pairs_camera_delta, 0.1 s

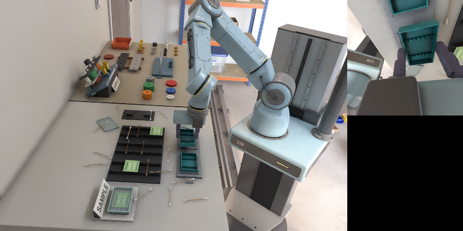R 72 67 971, -6 84 54, -100 -6 -2, 51. Camera 639, 5 -84 -54

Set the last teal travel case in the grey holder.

position x=+7 y=-4 z=+27 rotation rx=+0.0 ry=+0.4 rz=+0.3 grip=-3
